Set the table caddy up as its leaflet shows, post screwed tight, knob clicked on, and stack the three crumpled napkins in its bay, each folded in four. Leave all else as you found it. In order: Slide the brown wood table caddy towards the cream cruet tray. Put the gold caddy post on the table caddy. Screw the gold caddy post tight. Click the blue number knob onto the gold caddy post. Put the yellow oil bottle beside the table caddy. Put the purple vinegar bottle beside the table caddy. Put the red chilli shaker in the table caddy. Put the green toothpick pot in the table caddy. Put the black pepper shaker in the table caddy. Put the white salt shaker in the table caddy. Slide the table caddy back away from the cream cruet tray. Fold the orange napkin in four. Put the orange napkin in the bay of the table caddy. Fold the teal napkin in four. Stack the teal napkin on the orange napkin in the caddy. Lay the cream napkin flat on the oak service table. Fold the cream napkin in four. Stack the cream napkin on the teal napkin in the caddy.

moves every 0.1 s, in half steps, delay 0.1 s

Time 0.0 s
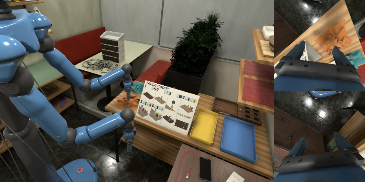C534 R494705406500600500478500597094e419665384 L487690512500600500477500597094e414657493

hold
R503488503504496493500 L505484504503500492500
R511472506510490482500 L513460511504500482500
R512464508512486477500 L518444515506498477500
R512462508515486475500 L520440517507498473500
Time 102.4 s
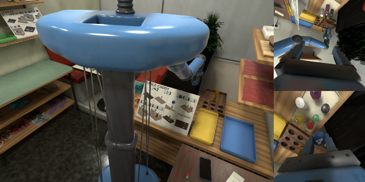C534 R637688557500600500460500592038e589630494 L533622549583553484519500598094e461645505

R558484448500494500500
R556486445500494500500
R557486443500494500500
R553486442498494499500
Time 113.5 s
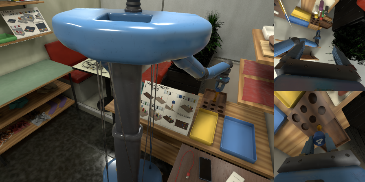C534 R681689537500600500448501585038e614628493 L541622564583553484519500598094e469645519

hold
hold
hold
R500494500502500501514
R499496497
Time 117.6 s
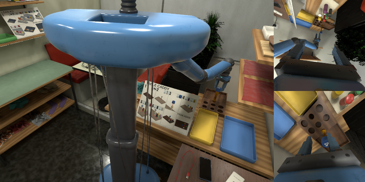C534 R675681527499600500448500586052e608627481 L536623554583553484519501598094e462645507

hold
hold
hold
hold
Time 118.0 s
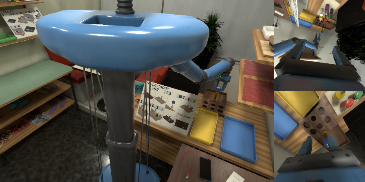C534 R673679523500600501448499586052e607627480 L533621550584553484519500598094e462645507

hold
hold
hold
hold
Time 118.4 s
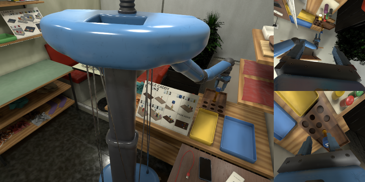C534 R674680525500600500448500586052e608627480 L535622552583553484519500598094e462645507

hold
R468516508492498510500
R432532515487494521500
R420540517486494523500
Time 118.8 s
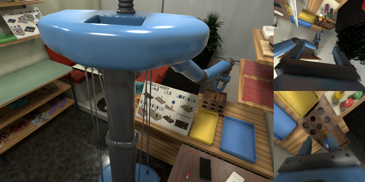C534 R671680525497600498448500585052e607627481 L534621551583553484519500598094e462645507

R422542514487498521500
R424542512487498521500
R426542513487498519500
R428542514490498516500
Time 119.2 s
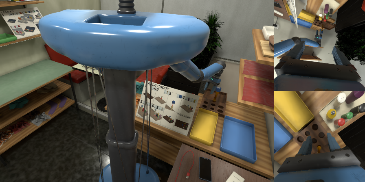C534 R654690528481597487445500584052e603628485 L534622551583553484519500598094e462645507

R426542513491496514500
R423532508492496510500
R423526502496496507500
R439538499498496506500
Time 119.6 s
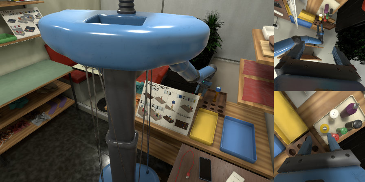C534 R637699531471594480443501582052e597631488 L534622551583553484519500598094e462645507

R461550497499496504500
R482536496
hold
R502500501
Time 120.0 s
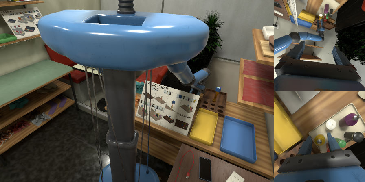C534 R627707530470593477441500581052e592636487 L534621551583553484519500598094e462645507

hold
hold
hold
R498498499
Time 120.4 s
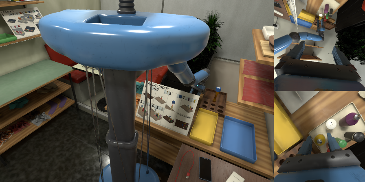C534 R628707530469593478441500581052e592636487 L534622551583553484519500598094e462645507

R499498497
hold
hold
hold
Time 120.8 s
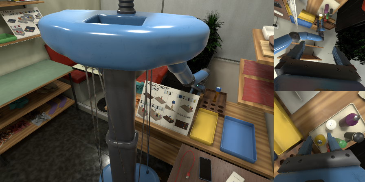C534 R628707530470593478441500581052e591637487 L534622551583553484519500598094e462645507

R499512502
R501526503501500498500
R502530501
R500530500
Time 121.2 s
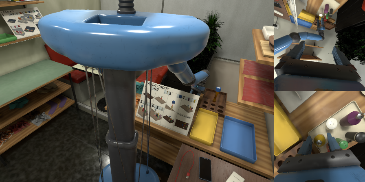C534 R628711530470593478441500581052e592636487 L534622551583553484519500598094e462645507

R500530500
R500528500
R500516500
R500504500
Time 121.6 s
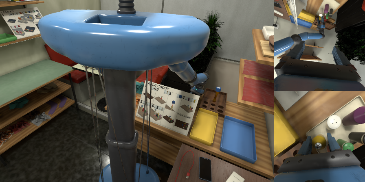C534 R628717530470593478441500581052e594632490 L534622551583553484519500598094e462645507

hold
hold
R500498500500500500496
hold
hold
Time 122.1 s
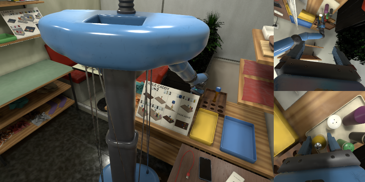C534 R628718530470593478441500581052e595632490 L534622551583553484519500598094e462645507

R500500500500500500496
R498500499500500500496
R499498497500500500496
R499500497500500500496
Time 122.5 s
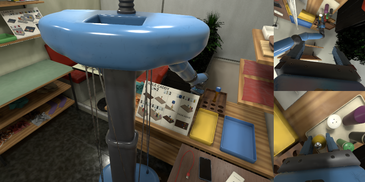C534 R628718530470593478441500581044e595631490 L534622551583553484519500598094e462645507

R500500500500500500496
hold
hold
hold
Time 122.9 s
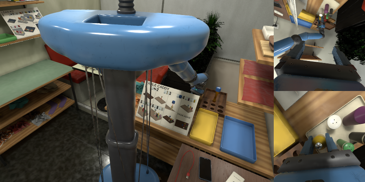C534 R628718530470593478441500581041e595631490 L534622551583553484519500598094e462645507

hold
R502464501500502500500
R506430500500506500500
R513430500500518500500
R520450498500530500500
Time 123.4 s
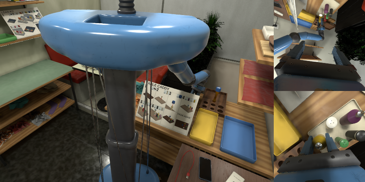C534 R629707531469593480446500584041e592636486 L534622551583553484519500598094e462645507

R526468498500534500500
R528478499499536502500
R526484498499536502500
R526490498500534500500
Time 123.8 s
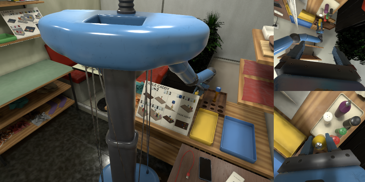C534 R635701530464593489471500596041e597634485 L534622551583553484519500598094e462645507

R525494496501534498500
R525496496501534498500
R523498495500534500500
R523498493500534500500
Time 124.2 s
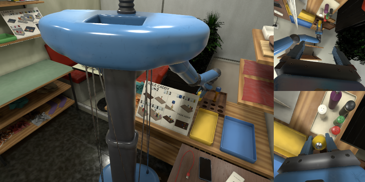C534 R640701530463593498497501600041e600633482 L534622551583553484519500598094e462645507

R527498494503536499500
R527498494500536500500
R523498493500534500500
R525498494500534500500
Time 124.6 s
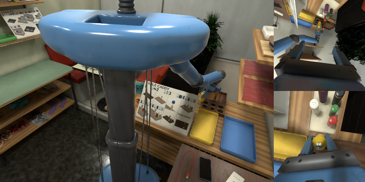C534 R646701529463593507521500598041e602633479 L534622551583553484519500598094e462645507

R525500494500534500500
R525498494500534500500
R526498492500534500500
R528498493501534498500
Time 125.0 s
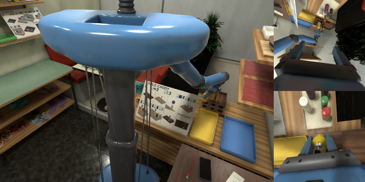C534 R651701527467593517546500589041e604634476 L534622551583553484519500598094e462645507

R528498493501534498500
R530498493500536500500
R530500493500536500500
R532500492500534500500
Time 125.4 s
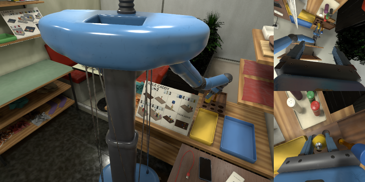C534 R658701526473593525568500573041e605634473 L534622551583553484519500598094e462645507

R532502492500534500500
R536502493501534498500
R536502493501534498500
R534502493500534500500
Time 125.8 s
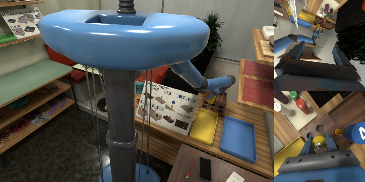C534 R665702524481593531585500553041e606634470 L534622551583553484519500598094e462645507

R534504493500534500500
R534504494500536500500
R532502494500536500500
R530500493501534498500
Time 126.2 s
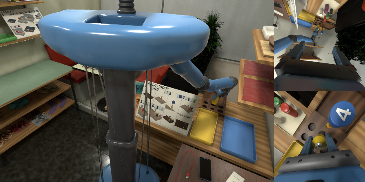C534 R673703523489593535596501528041e608633469 L534622551583553484519500598094e462645507

R527500494501534498500
R525500496500534500500
R523498495500534500500
R521498494500534500500
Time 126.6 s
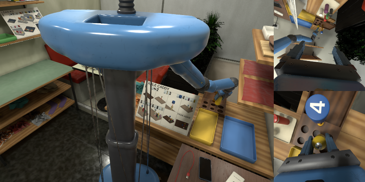C534 R679703522499593537600500502041e608633468 L534622551583553484519500598094e462645507

R521500494500534500500
R521498494500534500500
R521496494500536500500
R520498496501536498500
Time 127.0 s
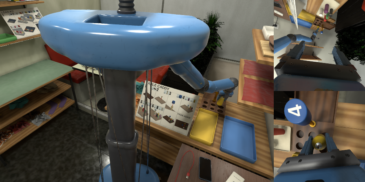C534 R684703521509593536597500475041e607635467 L534622551583553484519500598094e462645507

R518498496501534498500
R516500495500532500500
R514512496500528500500
R511522498500522500500
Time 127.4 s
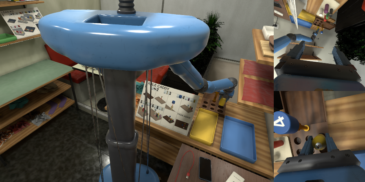C534 R688704520518593533587500451041e606636467 L534622551583553484519500598094e462645507

R507516498500514500500
hold
hold
hold
R498506499
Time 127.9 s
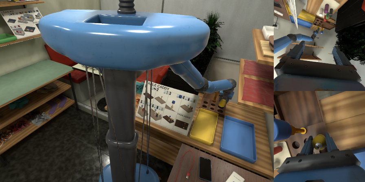C534 R689707520521593531583500444041e607635468 L534622551583553484519500598094e462645507

R498514499
R500514500
R500514500
R500514500
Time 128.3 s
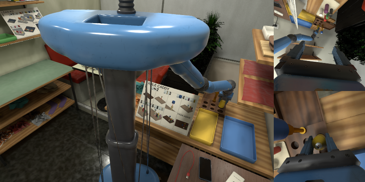C534 R689710520521593531583500444041e608633469 L534622551583553484519500598094e462645507

R498514499
R500512500
R500508500
R500502500
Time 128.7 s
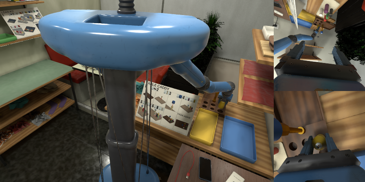C534 R689713520521593531583500444041e609632469 L534622551583553484519500598094e462645507

hold
R499500497
hold
hold
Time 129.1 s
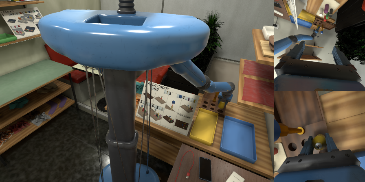C534 R689714520521593531583500444041e609632470 L534622551583553484519500598094e462645507

hold
R500502500
R500504500
hold
hold
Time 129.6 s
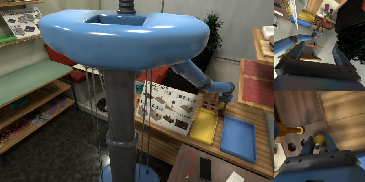C534 R689715520521593531583500444041e610631470 L534622551583553484519500598094e462645507

hold
R498502499
R498504499
R500502500
hold
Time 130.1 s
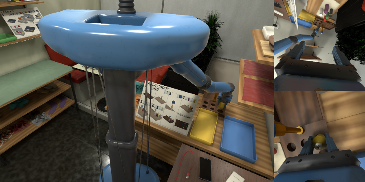C534 R689715520521593531583500444041e610630470 L534622551583553484519500598094e462645507

hold
hold
R498502499
R498504499
R500502500
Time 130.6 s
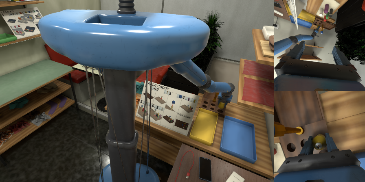C534 R689716520521593531583500444041e611630470 L534622551583553484519500598094e462645507

hold
hold
R500502500
R498504499
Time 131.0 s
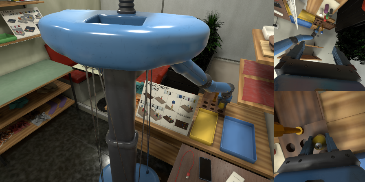C534 R689716520521593531583500444041e611629470 L534622551583553484519500598094e462645507

R499504497
hold
hold
R498502499497500501510
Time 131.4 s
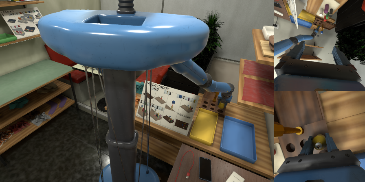C534 R689716520521593531583500444041e612628471 L534621551583553484519500598094e462645507

R498500499
R500498500500500500500
hold
hold
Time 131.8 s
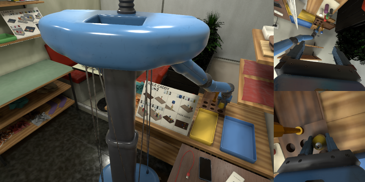C534 R689716520520593530583500444049e612628471 L534622551583553484519500598094e462645507

hold
hold
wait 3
R500500500
hold
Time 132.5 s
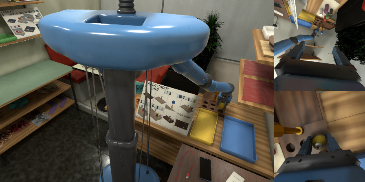C534 R689716520521593531583500444051e612628471 L534622551583553484519500598094e462645507

hold
R500472500500500500503
R501444498
R492432499499496502500
